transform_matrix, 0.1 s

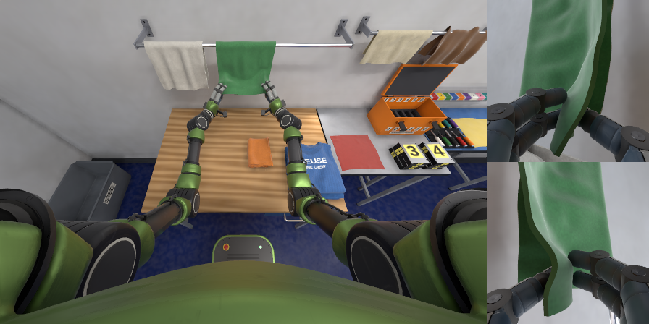R 812 -105 1184, 75 47 46, -53 0 85, 0, tips 0 -7 141, 12 9 143, -12 10 144. L 811 98 1174, 75 -47 46, 52 0 -85, 0, tips 0 4 140, 12 -9 144, -12 -7 144. Base. Head 0 60. Camera 101 0 1681, 50 0 -87, 0 -100 0
right matrix: -0.402 -0.526 0.749 0.812 0.881 -0.001 0.473 -0.105 -0.249 0.850 0.464 1.184; gripper: 0.000; thumb: 0.000 -0.007 0.141; index: 0.012 0.009 0.143; middle: -0.012 0.010 0.144
left matrix: -0.403 0.523 0.751 0.811 -0.881 0.002 -0.474 0.098 -0.249 -0.852 0.460 1.174; gripper: 0.000; thumb: 0.000 0.004 0.140; index: 0.012 -0.009 0.144; middle: -0.012 -0.007 0.144
base: 0.000 0.000 0.000
head: -0.002 1.049

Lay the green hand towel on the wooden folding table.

right matrix: -0.415 -0.480 0.773 0.780 0.881 -0.001 0.473 -0.106 -0.227 0.877 0.424 1.203; thumb: 0.000 0.015 0.127; index: 0.012 -0.010 0.134; middle: -0.012 -0.010 0.134
left matrix: -0.416 0.477 0.774 0.777 -0.881 0.002 -0.474 0.100 -0.227 -0.879 0.419 1.195; thumb: 0.000 -0.017 0.127; index: 0.012 0.012 0.134; middle: -0.012 0.013 0.134
